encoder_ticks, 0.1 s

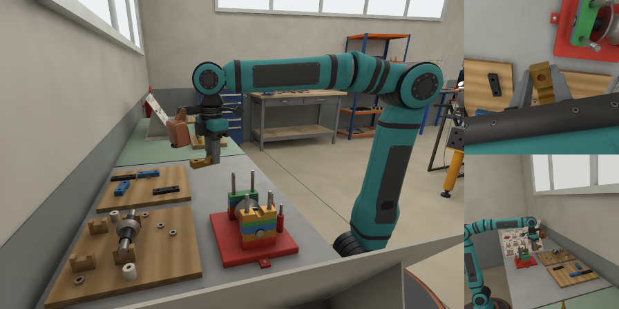R joints 11 -8 101 0 88 -31, 559 -101 1035, 0 0 -100, -33 94 0, 28. Base. Camera 667 551 1282, -23 -91 -34, -97 25 -1
2177,1951,3192,2045,3048,1700,28,0,0,2048

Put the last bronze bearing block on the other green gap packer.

2137,1890,3231,2048,3068,1853,0,0,0,2048
